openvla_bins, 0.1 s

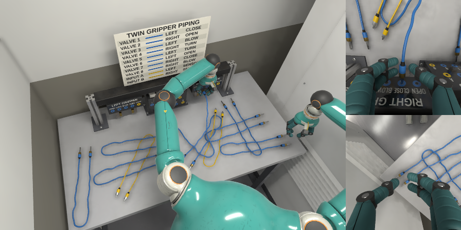R 544 83 1082, 0 59 81, -93 -29 21, 15, tips 0 -17 146, 12 15 146, -12 15 146. L 170 -119 1307, -4 53 85, -95 25 -20, 19, tips 0 19 146, 12 -18 147, -12 -18 147. Base. Camera 1128, 2 -58 -82

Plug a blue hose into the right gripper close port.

128 128 128 128 128 128 30 128 128 128 128 128 128 128 128 128 128 128 128 128 128 128 39 128 128 128 128 128 128 128 128 128 128 128 128
